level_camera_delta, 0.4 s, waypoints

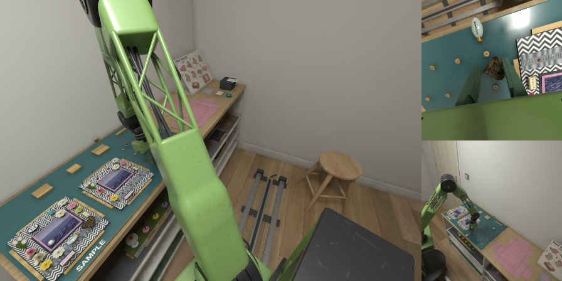R -268 630 624, 24 97 -10, -44 1 -90, 41. Base. Camera 671, 0 63 78, 100 0 0

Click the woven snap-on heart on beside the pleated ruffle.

R475479463505578507494 B500500500
